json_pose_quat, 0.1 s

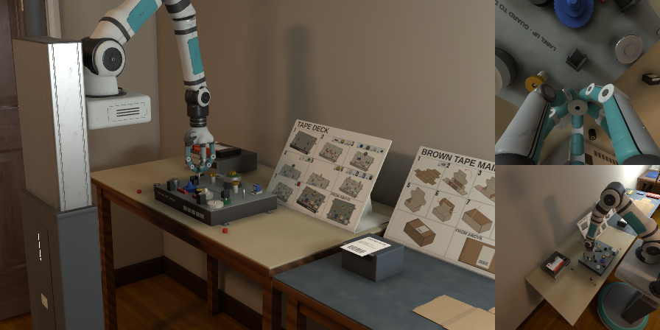R 452 77 899, 0 0 -100, 25 97 0, 22, tips 0 -17 147, 17 -5 146, 11 16 146, -12 17 146, -18 -5 146. Base. Camera -733 -1685 1484, 60 75 -26, 78 -62 0
{"arm": {"position": [0.452, 0.077, 0.899], "rotation": [0.000, 0.127, 0.992, -0.001], "gripper": 0.022, "thumb": [0.000, -0.017, 0.147], "index": [0.017, -0.005, 0.146], "middle": [0.011, 0.016, 0.146], "ring": [-0.012, 0.017, 0.146], "little": [-0.018, -0.005, 0.146]}, "base": [0.000, 0.000, 0.000]}

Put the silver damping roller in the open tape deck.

{"arm": {"position": [0.451, 0.077, 0.893], "rotation": [0.000, 0.127, 0.992, 0.000], "gripper": 0.008, "thumb": [0.000, -0.008, 0.141], "index": [0.005, 0.000, 0.139], "middle": [0.003, 0.004, 0.139], "ring": [-0.003, 0.005, 0.139], "little": [-0.005, -0.002, 0.139]}}
